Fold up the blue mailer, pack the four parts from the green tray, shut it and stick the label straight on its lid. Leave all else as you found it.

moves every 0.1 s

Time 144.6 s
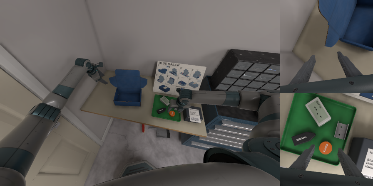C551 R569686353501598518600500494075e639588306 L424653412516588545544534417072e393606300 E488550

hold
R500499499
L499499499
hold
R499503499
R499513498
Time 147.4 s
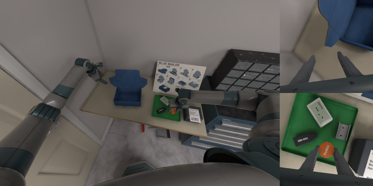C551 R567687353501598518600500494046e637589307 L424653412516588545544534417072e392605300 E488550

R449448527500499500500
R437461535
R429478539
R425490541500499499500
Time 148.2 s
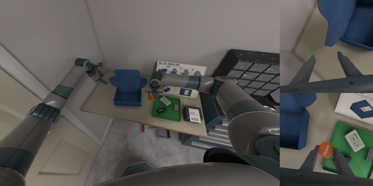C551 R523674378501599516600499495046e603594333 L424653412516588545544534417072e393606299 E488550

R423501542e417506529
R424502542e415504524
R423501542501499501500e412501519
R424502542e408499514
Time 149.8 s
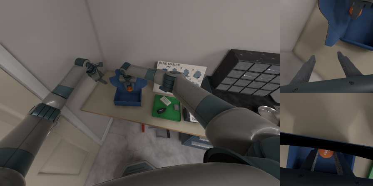C551 R477678405501599517600500497046e544593343 L424653412516588545544534417072e393605299 E488550

R501550498
R500547498
R501540498501501500500
R501533498
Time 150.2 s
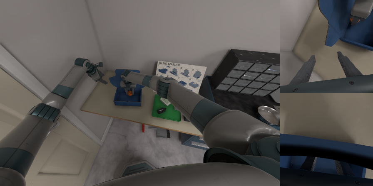C551 R477693404501599517600500495046e537600338 L424653412516588545544534417072e393605299 E488550

R502522498
hold
hold
R501500498
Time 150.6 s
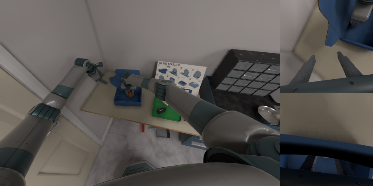C551 R477697405501598517600500495046e534603337 L424653412516588545544534417072e393606299 E488550

hold
hold
R501499498500500500512
R501494498
R501471498e511486510
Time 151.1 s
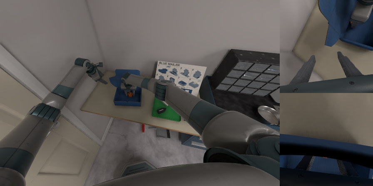C551 R477698404501598517600499495058e534603336 L424653412516588545544534417072e393605299 E488550

R503444498500499501500
R513429496500497501500
R526429492499493501506
R548449488499487500500
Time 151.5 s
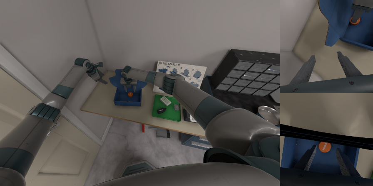C551 R479680404500598518600500498064e547595342 L424653412516588545544534417072e393605299 E488550

R567471484499481500505e583488505
R580488480499478500500e591493497
R586496478499476500504e593494490
R587499477499475500500e591493483
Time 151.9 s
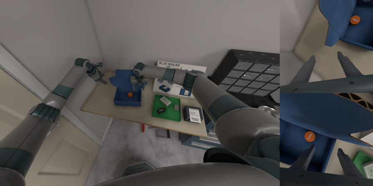C551 R501673399496598518598500519073e575592343 L424653412516588545544534417072e393606299 E488550

R588500477499475500505e587491478
R587500477499475500500
R587502477499475500503
R585507478499477500500
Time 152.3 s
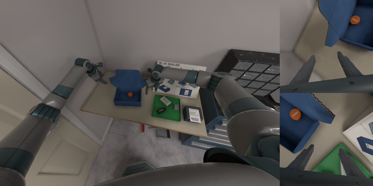C551 R528673392492598516589500545081e603589335 L424653412516588545544534417072e393606299 E488550

R583515479500480500500
R577529480500486500500
R568540482e538503470
R547534487500496499500
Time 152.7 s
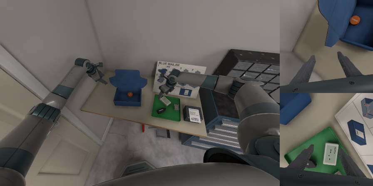C551 R553681387489598514580500560081e621588324 L424653412516588545544534417072e392606300 E488550

R526520493
hold
hold
hold
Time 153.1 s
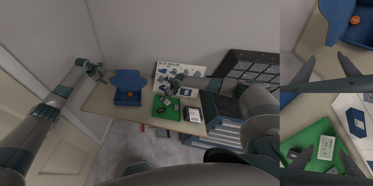C551 R559686385489598514579500562081e624588321 L424653412516588545544534417072e392605299 E488550

hold
R501509499500501500500
R501520499
R500529499
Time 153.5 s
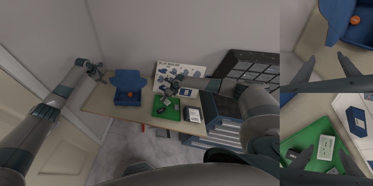C551 R560688385490598514579500561081e623590321 L424653412516588545544534417072e392606300 E488550

R499530499500501500500
R499522499
hold
hold
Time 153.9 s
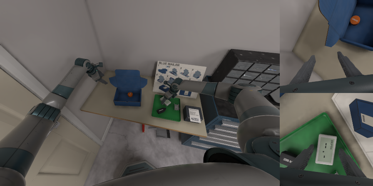C551 R560697385490599513580500561081e621594321 L424653412516588545544534417072e392605299 E488550

R500500498
hold
R500499499500500500460
R499499499500500500460
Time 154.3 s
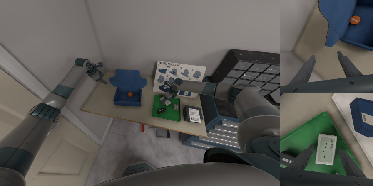C551 R560697385490599514580500561081e621594321 L424653412516588545544534417072e392605300 E488550

R499498499500500500460
R499498499500500500460
R499498499500500500490
R499498499500500500490
R500498499500500500490
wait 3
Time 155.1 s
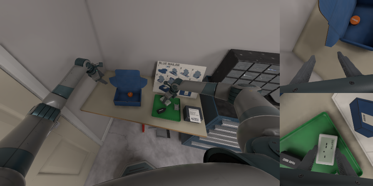C551 R560697385489599513580500560055e621594321 L424653412516588545544534417072e392605299 E488550

hold
hold
hold
R499498498
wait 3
R498477499
R494455500501502500500
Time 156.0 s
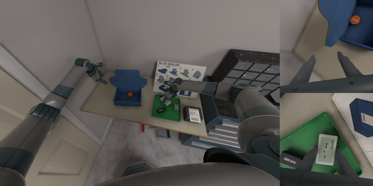C551 R559695385489599513580500560055e621594321 L424653412516588545544534417072e392605299 E488550

R481438502501507500500
R464436503500513500500e489480518
R445446506499517500500e470490528
R432460509499519500500e454497535
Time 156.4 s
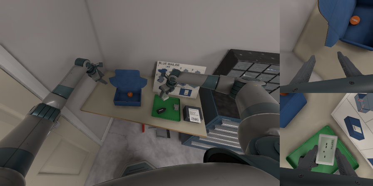C551 R548676387491598515587500549055e620587325 L424653412516588545544534417072e392606300 E488550

R423477510500518500500e442507536
R419489511500516500500e433511535
R417497511501515500500e427514532
R416500511501514500500e422514529
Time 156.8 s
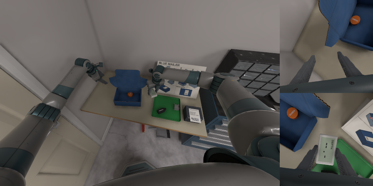C551 R524673390494599516595500532055e602590335 L424653412516588545544534417072e393605299 E488550

R416501511501514500500e418513525
R416501511501514500500e415511520
R416501511501515500500e412509515
R416501510501514500500e408507510
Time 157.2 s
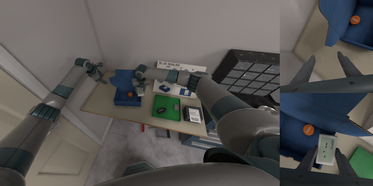C551 R497674394497599516599500517055e577593342 L424653412516588545544534417072e393606299 E488550

R416501510501514500500e405504505
R417502510501514501500e401501500
R418502510501514501500e398498493
R422501510501514501500e396493486
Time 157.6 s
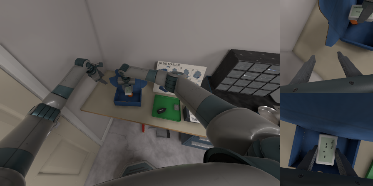C551 R471675398500599516600500502055e547594343 L424653412516588545544534417072e393606299 E488550

R443500507501510500500
R468499503
hold
hold
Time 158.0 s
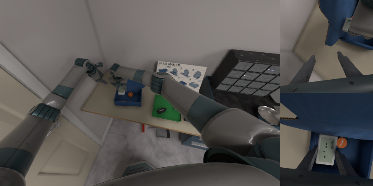C551 R460676400501599517600500495055e528592339 L424653412517588545544534417072e394606299 E488550

hold
hold
hold
hold
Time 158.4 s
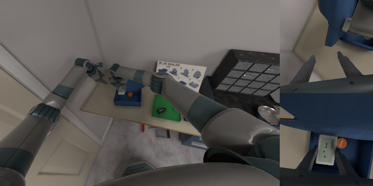C551 R460676400501599517600500495055e528592339 L424653412516588545544534417072e393606299 E488550

hold
hold
hold
R502520499
R502539499
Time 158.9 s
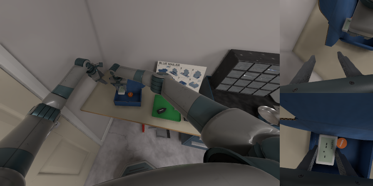C551 R460676400501599517600500495055e527593339 L424653412516588545544534417072e393606299 E488550

R501550498
R501547498
R501539498
R502533498
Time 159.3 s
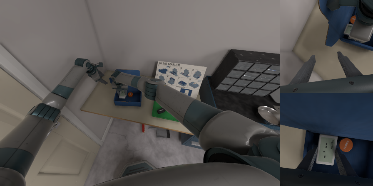C551 R460692400501599516600500495055e519598333 L424653412516588545544534417072e393606299 E488550

R502521498
hold
hold
hold
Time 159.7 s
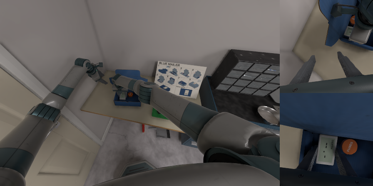C551 R459698401501599517600500495055e512599329 L424653412516588545544534417072e393606299 E488550

hold
hold
R503499497500500500510
R503495497
